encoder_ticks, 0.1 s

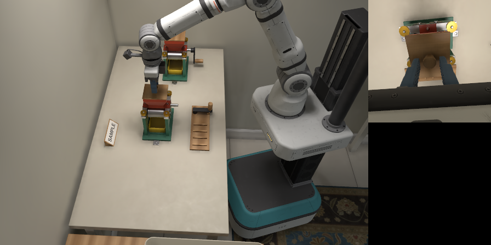R joints 12 23 97 -1 60 7, 579 -123 232, 0 0 -100, -32 -95 0, 34. Torso joints 482. Base. Camera 711 800 1142, -16 -61 -77, -96 26 -1
2180,2312,3148,2038,2733,2131,34,482,0,0,2048

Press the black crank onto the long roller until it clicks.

2179,2303,3132,2038,2759,2132,34,482,0,0,2048
